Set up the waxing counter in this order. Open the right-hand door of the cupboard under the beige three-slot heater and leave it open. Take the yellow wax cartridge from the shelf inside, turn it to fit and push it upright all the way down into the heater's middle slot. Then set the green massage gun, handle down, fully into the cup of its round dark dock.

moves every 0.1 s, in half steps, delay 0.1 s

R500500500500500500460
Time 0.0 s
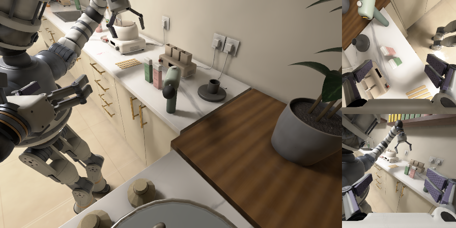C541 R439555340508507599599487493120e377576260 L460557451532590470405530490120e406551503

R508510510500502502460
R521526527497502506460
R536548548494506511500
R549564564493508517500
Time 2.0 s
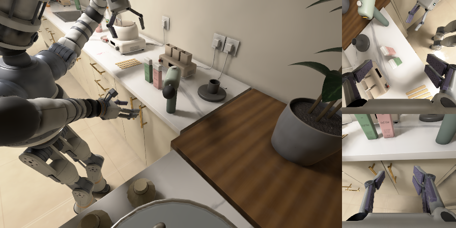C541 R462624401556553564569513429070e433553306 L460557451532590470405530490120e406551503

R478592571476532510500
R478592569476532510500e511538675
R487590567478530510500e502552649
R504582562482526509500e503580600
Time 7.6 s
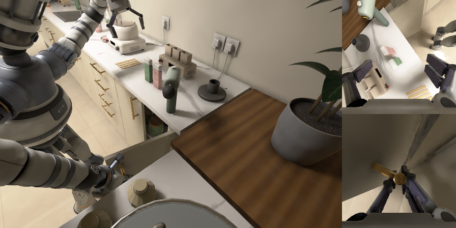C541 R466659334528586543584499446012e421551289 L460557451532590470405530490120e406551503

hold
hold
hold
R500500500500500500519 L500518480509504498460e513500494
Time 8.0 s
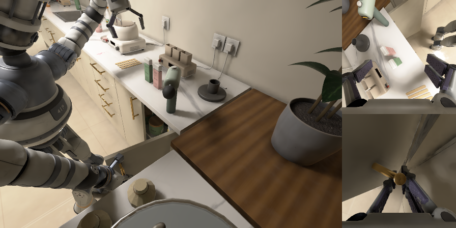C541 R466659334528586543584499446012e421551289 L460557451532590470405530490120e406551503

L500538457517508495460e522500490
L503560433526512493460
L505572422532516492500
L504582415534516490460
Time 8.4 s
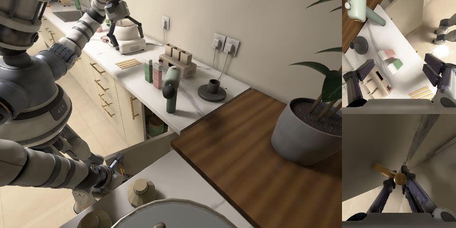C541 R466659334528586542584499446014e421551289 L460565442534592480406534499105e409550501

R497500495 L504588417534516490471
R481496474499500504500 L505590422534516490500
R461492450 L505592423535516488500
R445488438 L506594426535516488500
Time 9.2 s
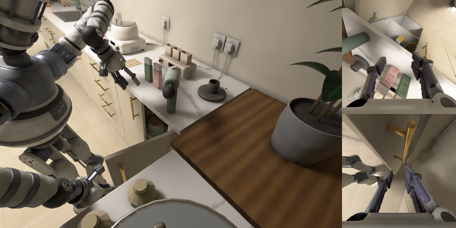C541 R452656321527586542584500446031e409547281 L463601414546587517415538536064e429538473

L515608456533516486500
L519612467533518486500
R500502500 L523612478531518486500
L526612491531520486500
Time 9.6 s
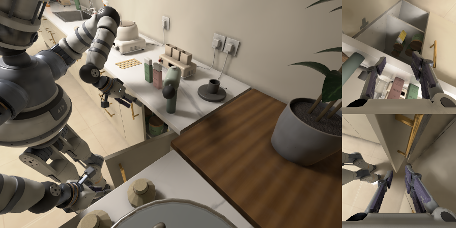C541 R448655319527587542584500446031e404546279 L466620406555578530422536551064e441542448

L532612504531522486500
L539610518531524488500
L545606529531524488500
L550602538531524488500
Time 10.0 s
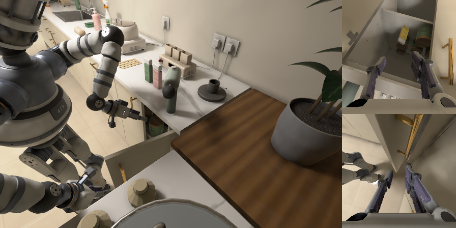C541 R448655318527587542584500446031e405546279 L473644407567564537435528570064e447555430

L552598545531524488500e518590469
L558594548531524488500
L559590550531524486500
L562584549531524486500
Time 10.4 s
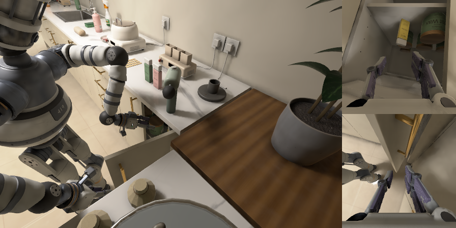C541 R448655318527587542584500446031e405546279 L483663415578550538448516584064e451573423

L560580546531522486500
L555568541527518489500
L543554531522516490500
L527530518
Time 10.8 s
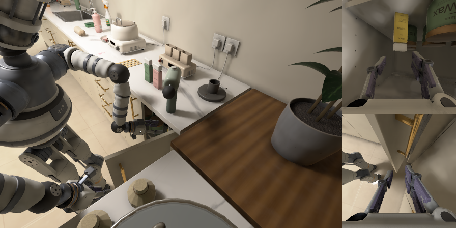C541 R448655319527587542584500446031e405546279 L494678424586535536461503592064e450591420

hold
hold
L502500502
hold
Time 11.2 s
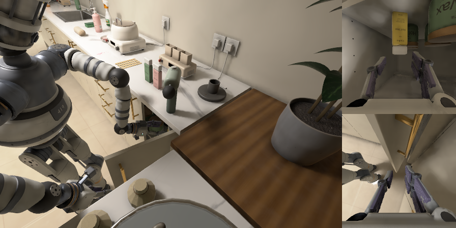C541 R448655319527587542584500446031e405546279 L496680425588533534464500593064e450596420

L513508507500502498508
L534520515503502494500
L550530524503502493500
L558534526503504494500
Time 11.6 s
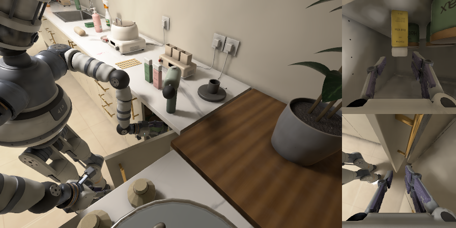C541 R448655318527587542584500446031e405546279 L500683427589530534464500593064e449598421

L555530523501504496500
L548524517
L538518514
L532514512
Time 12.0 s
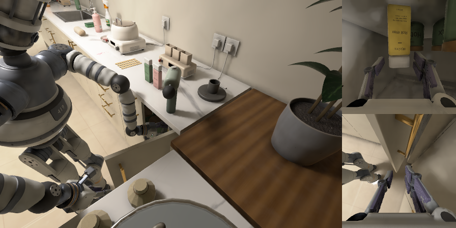C541 R448655319527587542584500446031e405546279 L510688431590527533466500594072e448606424

L523510509
L511506504
hold
L500500500
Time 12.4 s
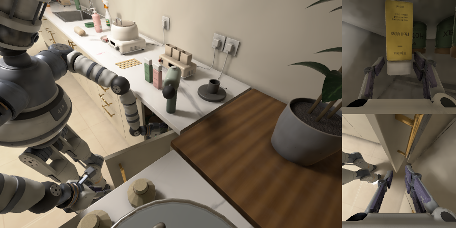C541 R448655319527587542584500446031e405546279 L514690433590528533466500594072e448609426

hold
L500500500500500500460
L500500500500500500460
L500500500500500500460
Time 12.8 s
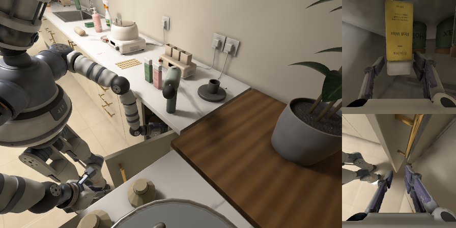C541 R448655319527587542584500446031e405546279 L514690433590528533466500594072e448609426

hold
hold
L500500500500500500460
L500500500500500500460
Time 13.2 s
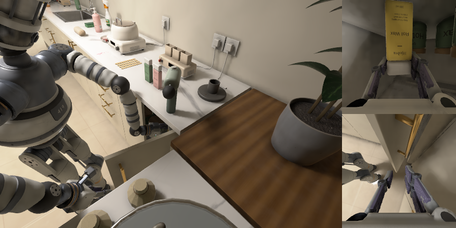C541 R448655319527587542584500446031e405546279 L514690433590528533466500594051e448609426

L500500500500500500490
L500500500500500500490
L500500500500500500490
hold
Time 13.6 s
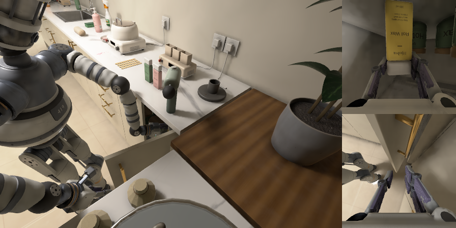C541 R448655319527587542584500446031e405546279 L514690433590528533466500594051e448609426

hold
hold
hold
hold
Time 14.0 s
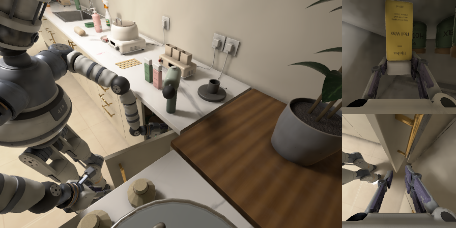C541 R448655319527587542584500446031e405546279 L514690433590528533466500594051e448609426

L481484492
L460468484500498500500
L432456471496492501500
L412456462491484502500
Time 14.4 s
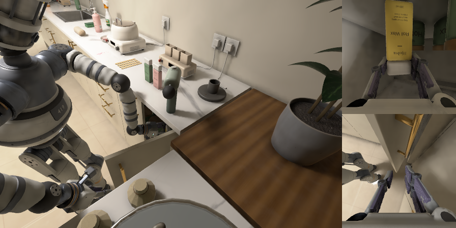C541 R448655319527587542584500446031e405546279 L509686431590528533466500594051e449605425

L405448453487480506500
L408438447486478508500e507440495
L419428447486480509500e507436503
L426420449486480509500e506434503
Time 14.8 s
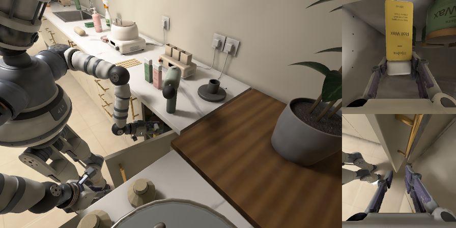C541 R448655319527587542584500446031e405546279 L491676422584536541454506589051e450593421

L432414450488484510500
L438406453490484510500
L443400460490486510500e489408492
L448396465489486512500
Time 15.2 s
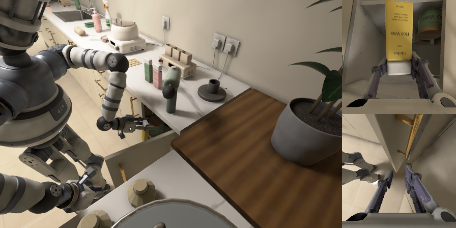C541 R448655319527587542584500446031e405546279 L478659412576546546444510583051e451579421

L455392471490486510500
L461388478492486511500
L470384488492488509500e472404529
L478380496494490509500e459392533
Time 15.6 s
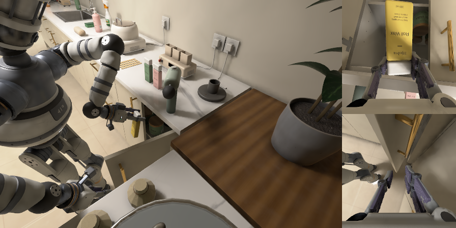C541 R448655319527587542584500446031e405546279 L469638407568555548437511577051e448561423

L485376505495492507500e449390541
L491378515495492507500e451408554
L499380524497492506500
L508382534497492504500
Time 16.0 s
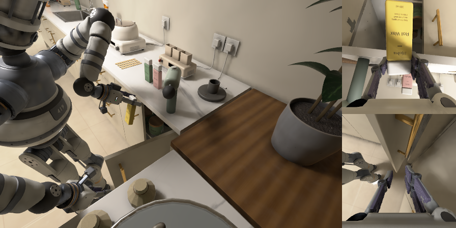C541 R447656319527587542584500446031e405546279 L466618407563561548433511574051e439541432

L516386542500494502500
L521388549500494500500
L528394556502494498500
L532396563
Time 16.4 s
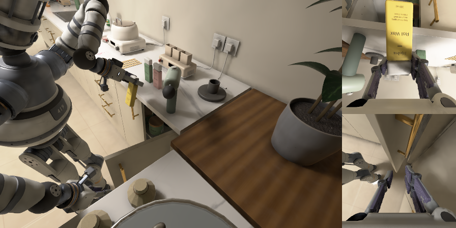C541 R448655319527587542584500446031e405546279 L469596415560563550430510571051e431531447

L538404568503496496500
L541408573503496494500
L544416578505496495500
L545418580507498495500
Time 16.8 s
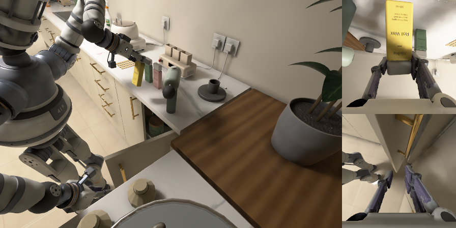C541 R448655319527587542584500446031e405546279 L477574430559561552428510569051e424528462

L549424583507498493500e483514554
L551428585508498491500e488518551
L554436588508498491500e489518545
L556436590510498492500e487512536
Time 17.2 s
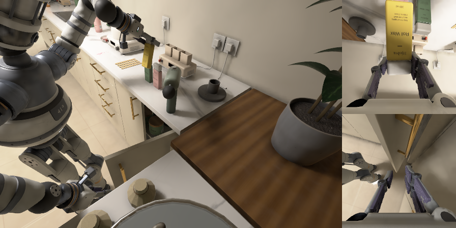C541 R448655319527587542584500446031e405546279 L486560446560558555428509569051e420530472

L557442593510498492500
L559446595512498490500
L563454596512498490500
L562458598512498490500
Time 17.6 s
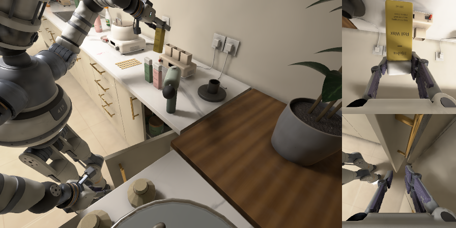C541 R448655319527587542584500446031e405546279 L497549465562551560427509568051e418532479

L564466598514498489500
L566472600516498489500
L566486602518498489500
L564498600520496490500
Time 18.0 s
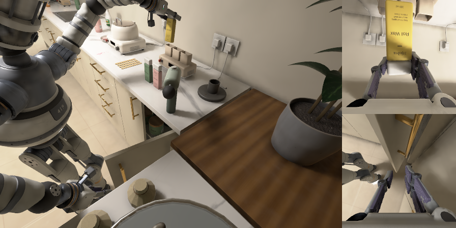C541 R448655319527587542584500446031e405546279 L510543484563542565426507567051e418535482

L553526582522492490500
L540546559522492492500
L523552529515494497500
L510544510
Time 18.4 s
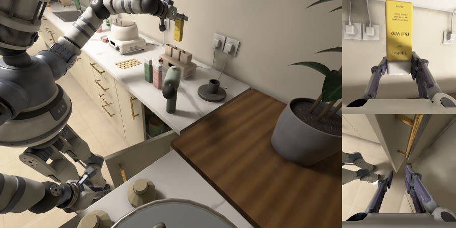C541 R448655319527587542584500446031e405546279 L518547499562531572423502564051e422540484

L502526500
hold
L500502498500500500500
hold
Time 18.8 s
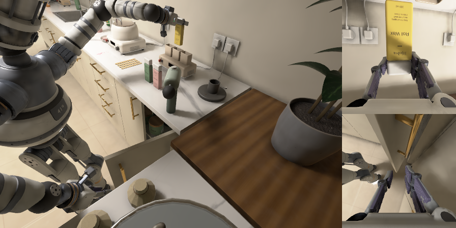C541 R448655319527587542584500446031e405546279 L519553500561529574423501564051e423542485

hold
L500502500
L500506500
L500512500500502500500
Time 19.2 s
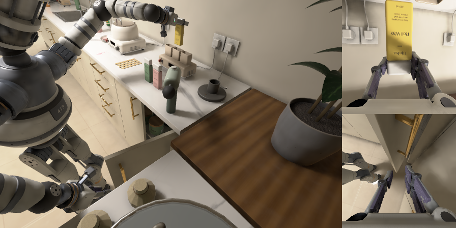C541 R448655319527587542584500446031e405546279 L520553500561529574423501563051e423542485

L500512498
L500512500
L500512500500502502500
L500512500
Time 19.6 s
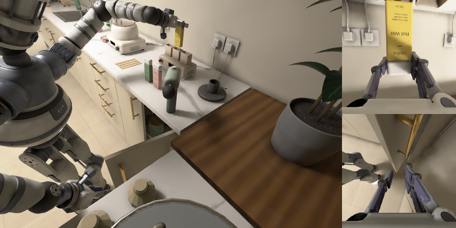C541 R448655319527587542584500446031e405546279 L520556500562529573423501564051e423543486

L500512500e503510507
L500512500
L500514500
L500512500
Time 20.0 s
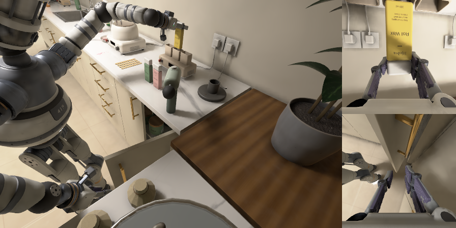C541 R448655319527587542584500446031e405546279 L520558500562529573424500565051e423545487

L500512500
L500512500
L500512500
L500514500
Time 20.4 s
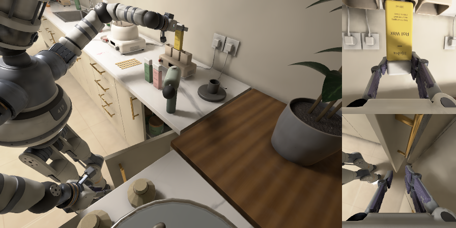C541 R448655318527587542584500446031e405546279 L520560500562529573424500565051e423545487

L502500500500500500500
hold
hold
hold
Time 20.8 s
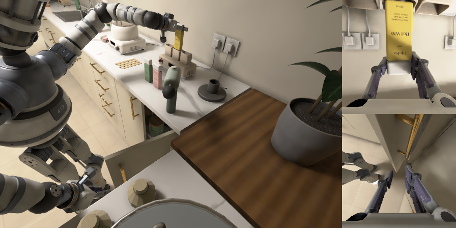C541 R448656319527587542584500446031e405546279 L520560500562529573424500565051e424545487

hold
hold
hold
L500504502500500502500
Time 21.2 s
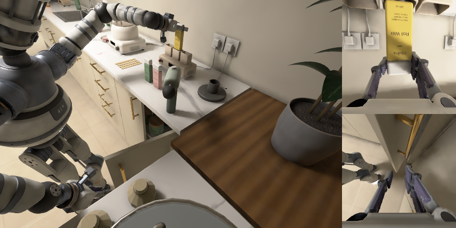C541 R448655319527587542584500446031e405546279 L520560500562528573424500565051e423545487

L500510502
L500514502
L500520500
L500522502
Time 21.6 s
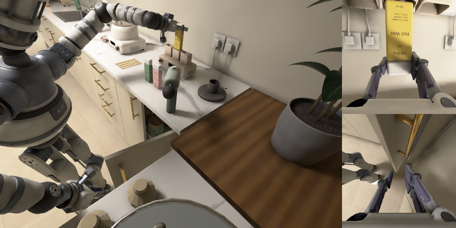C541 R447655318527587542584500446031e405546279 L520560500562528573424500565051e423545487

L502502502500500500500
L501502504498500502500
hold
L500500502
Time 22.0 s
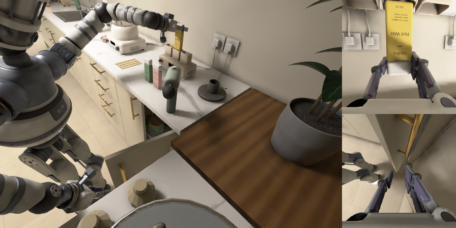C541 R448656318527587542584500446031e405546279 L520560500562529573424500565050e424545487

hold
hold
hold
L502498502
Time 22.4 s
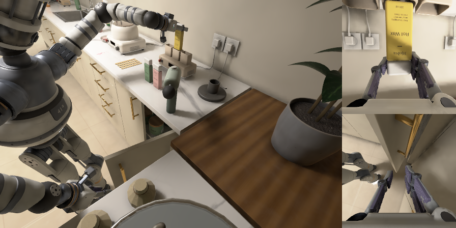C541 R448655319527587542584500446031e405546279 L520560500562529573424500565050e423545487

L502496502
L504498503
L502500502
L502506502
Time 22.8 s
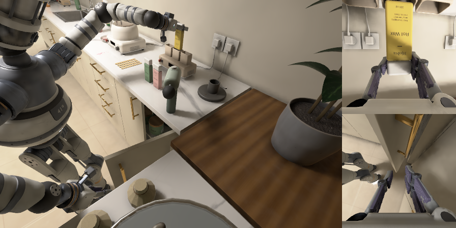C541 R448655319527587542584500446031e405546279 L520560500562529573424500565050e423545487

L500510502
L500512500
L500514500
L502516500
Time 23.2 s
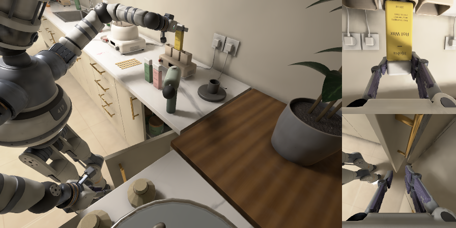C541 R448655318527587542584500446031e405546279 L520561500562528573424500565050e423546488

hold
hold
hold
L502524502
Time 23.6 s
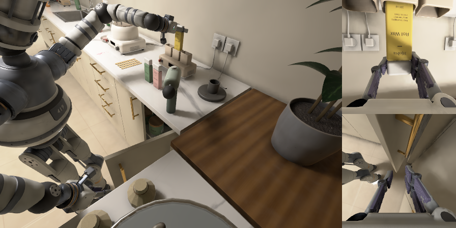C541 R447655318527587542584500446031e405546279 L520562500562528573424500565050e424546488

L502540502
L502558502
L502564502
L502558502
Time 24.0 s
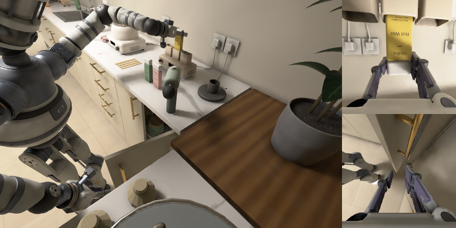C541 R447655318527587542584500446031e405546279 L520568500562528573424500565050e424547489

L502544502
L502528502
L502518502
hold
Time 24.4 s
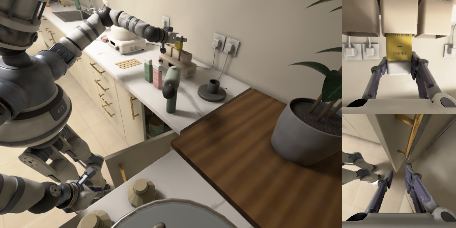C541 R447655318527587542584500446031e405546279 L520574500563528573424500565050e425550489

hold
L502510502498500502534
L500504500
L500502500
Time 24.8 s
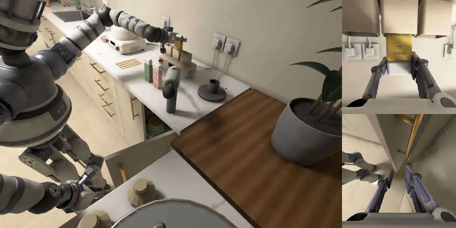C541 R447656318527587542584500446031e405546279 L520574500563528573424500565050e425550489

hold
hold
hold
L500500500
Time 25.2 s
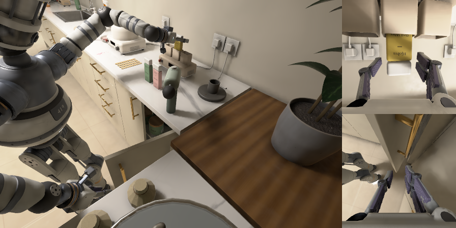C541 R448655318527587542584500446031e405546279 L520574500562529573424500565085e425550490

hold
hold
hold
L487486483500500500487
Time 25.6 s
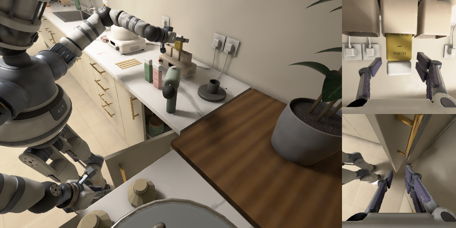C541 R448655319527587542584500446031e405546279 L520574500562529573424500565085e425550490

L472472466
L457458441504502501500
L449460425506504503500
L453476407507512505500e493474484
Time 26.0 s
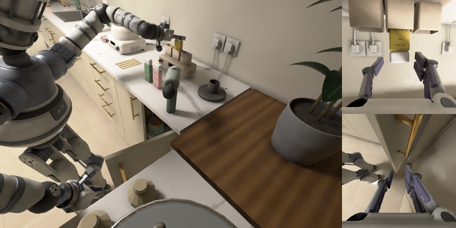C541 R448655319527587542584500446031e405546279 L514568493563528572425500566072e423547489

L461496397509518506500e499480484
L466512392509524508500e506484479
L468518390509526508500e507482477
L467524390509528508500e509484475
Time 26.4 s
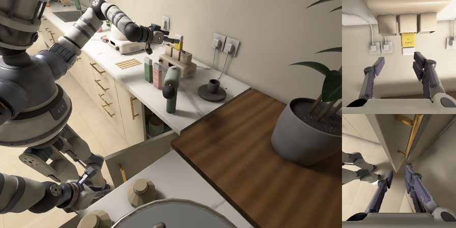C541 R448655319527587542584500446031e405546279 L506567473571526565434493575072e422542486

L467524390509530508500
L465524389509534508500
L465522389508536510500
L465524389506536509500
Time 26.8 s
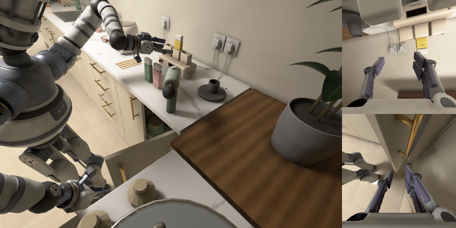C541 R448655319527587542584500446031e405546279 L499571452582526551451485586072e423539481

L465528389505536507500
L469532388501538506500e518494469
L473534389497538506500e522500470
L483540389493538507500e526504470
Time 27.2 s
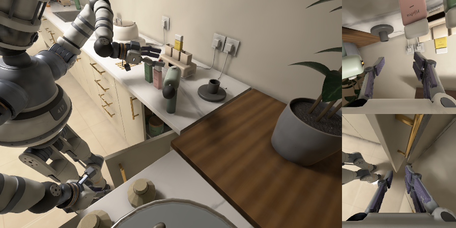C541 R448655319527587542584500446031e405546279 L493576430591528531474481595072e425535474

L491548388487538506500e533514468
L503554391483536505500e539522469
L511560400479532504500e547534470
L518554416479526504500e540538473
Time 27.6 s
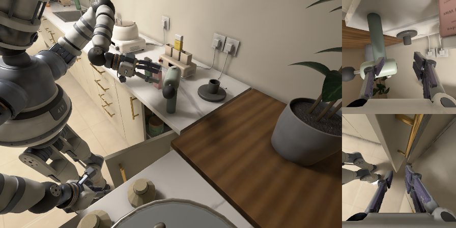C541 R447656318527587542584500446031e405546279 L492584412594532510494488599072e431538467

L517546434481520504500e534536482
L512528462487512502500
L503512484494506501500
L501502496
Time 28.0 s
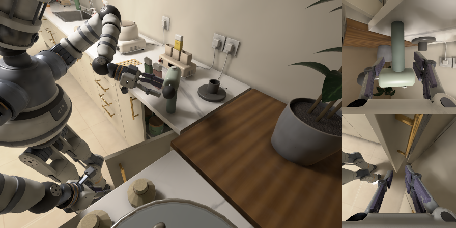C541 R448655318527587542584500446031e405546279 L495593399594534493507500600072e438544463

hold
hold
hold
L531512498
